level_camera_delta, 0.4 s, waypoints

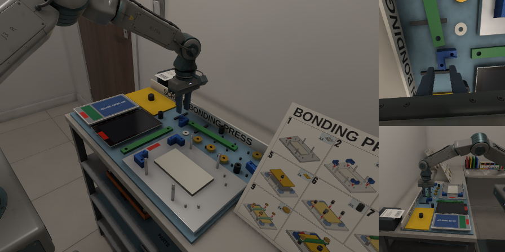R 8 435 728, 0 100 0, -72 0 -70, 27. Base. Camera 1323, 4 58 82, 100 -7 0

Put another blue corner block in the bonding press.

R500535501500500499500 B500500500
